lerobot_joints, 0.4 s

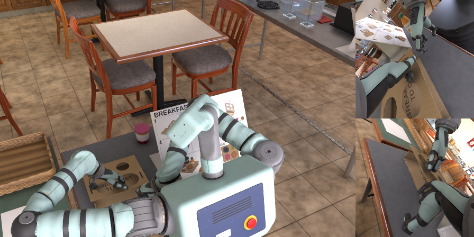R joints 126 12 -89 122 -149 98 -93, 312 135 811, -5 -2 -100, 90 44 -5, 34, tips 13 7 93, 13 72 93, 5 37 62. L joints 49 94 -28 129 131 -73 -15, 410 245 836, -2 11 -99, -14 98 11, 0, tips 54 -81 67, 19 -56 81, 4 -57 87. Torso joints 114. Base. Camera -500 452 1853, 71 -38 -60, -47 -88 1
{"right_j1.pos": 125.6, "right_j2.pos": 11.8, "right_j3.pos": -88.7, "right_j4.pos": 122.0, "right_j5.pos": -148.7, "right_j6.pos": 98.2, "right_j7.pos": -92.6, "right_grip.pos": 43, "right_thumb_x.pos": 13.1, "right_thumb_y.pos": 7.2, "right_thumb_z.pos": 92.9, "right_index_x.pos": 12.8, "right_index_y.pos": 71.7, "right_index_z.pos": 93.3, "right_middle_x.pos": 4.9, "right_middle_y.pos": 36.8, "right_middle_z.pos": 62.3, "left_j1.pos": 48.6, "left_j2.pos": 94.0, "left_j3.pos": -27.9, "left_j4.pos": 129.4, "left_j5.pos": 131.4, "left_j6.pos": -72.5, "left_j7.pos": -15.4, "left_grip.pos": 0, "left_thumb_x.pos": 54.0, "left_thumb_y.pos": -80.6, "left_thumb_z.pos": 66.6, "left_index_x.pos": 18.7, "left_index_y.pos": -55.8, "left_index_z.pos": 81.3, "left_middle_x.pos": 4.4, "left_middle_y.pos": -57.4, "left_middle_z.pos": 86.5, "t1.pos": 113.7, "forward.pos": 0.0, "left.pos": 0.0, "turn_left.pos": 0.0}

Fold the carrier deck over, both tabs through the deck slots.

{"right_j1.pos": 125.6, "right_j2.pos": 11.8, "right_j3.pos": -88.7, "right_j4.pos": 122.0, "right_j5.pos": -148.7, "right_j6.pos": 98.2, "right_j7.pos": -92.6, "right_grip.pos": 43, "right_thumb_x.pos": 13.1, "right_thumb_y.pos": 7.1, "right_thumb_z.pos": 92.9, "right_index_x.pos": 12.7, "right_index_y.pos": 71.8, "right_index_z.pos": 93.2, "right_middle_x.pos": 4.9, "right_middle_y.pos": 36.0, "right_middle_z.pos": 62.3, "left_j1.pos": 46.9, "left_j2.pos": 93.7, "left_j3.pos": -28.3, "left_j4.pos": 129.9, "left_j5.pos": 129.4, "left_j6.pos": -71.0, "left_j7.pos": -16.1, "left_grip.pos": 0, "left_thumb_x.pos": 54.1, "left_thumb_y.pos": -80.6, "left_thumb_z.pos": 66.5, "left_index_x.pos": 18.6, "left_index_y.pos": -55.4, "left_index_z.pos": 81.3, "left_middle_x.pos": 4.5, "left_middle_y.pos": -57.4, "left_middle_z.pos": 85.5, "t1.pos": 113.7, "forward.pos": -0.1, "left.pos": 0.1, "turn_left.pos": 0.0}
